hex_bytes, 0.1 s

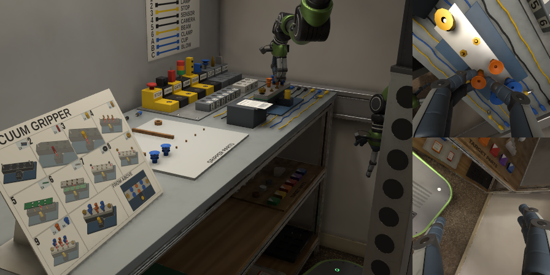R 610 719 1707, -14 87 48, -4 -49 87, 126, tips 0 -75 146, 12 74 147, -12 74 147. L 293 460 1930, 0 100 -4, -26 4 97, 10, tips 0 12 146, 12 -15 147, -12 -13 146. Base. Camera 1440, 0 35 94, 100 -1 0

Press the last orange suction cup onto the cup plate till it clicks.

8008008008008008000008008008008008008008008008007FC802828800800800FFF800800800800800800800800800800800800
